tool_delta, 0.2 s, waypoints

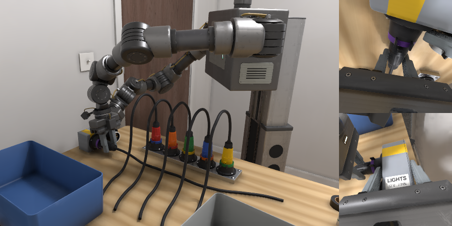R -287 432 1005, -46 55 -70, -83 2 56, 66. L -216 460 916, 18 98 -13, 57 0 82, 32. Base. Camera 496, 1 33 95, 100 -2 0

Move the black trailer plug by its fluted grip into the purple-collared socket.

R498482505506500498490 L513501500500511502468 B500500500
